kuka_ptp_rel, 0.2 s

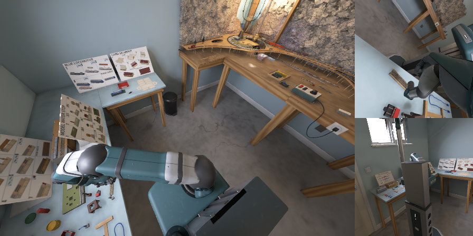R joints -55 69 65 85 158, 342 403 56, -23 7 -97, -30 -95 0, 20, tips 17 23 107, 17 72 108, 6 43 74. Torso joints 772. Base. Camera 4 132 858, 53 -34 -78, -54 -84 0

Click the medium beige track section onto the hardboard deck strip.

PTP_REL {A1 -0.06, A2 3.32, A3 -2.03, A4 -1.29, A5 0.04}
GRIP(19.7)
